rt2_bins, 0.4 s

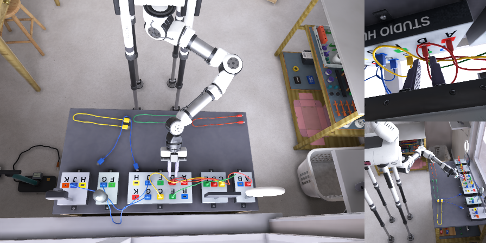R 841 37 875, 78 -5 -63, 6 100 0, 19. Base. Camera 1049 -52 1980, -38 13 -92, 8 99 10

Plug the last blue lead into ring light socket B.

0 103 111 169 160 133 106 172 128 128 128
